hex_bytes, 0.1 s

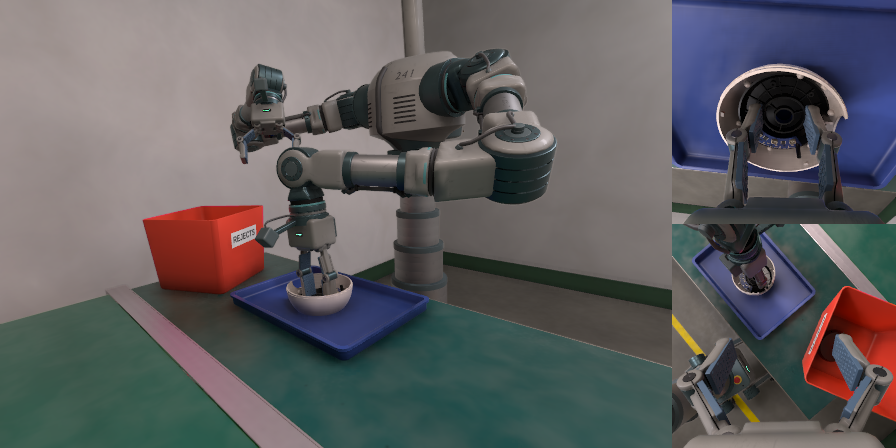R -140 3 759, 6 82 -56, -99 0 -10, 96. L -44 237 584, 6 100 -5, -71 8 70, 43. Camera 264, -1 19 98, 100 6 0

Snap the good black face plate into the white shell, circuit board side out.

800800800800800800000800800800800800800713
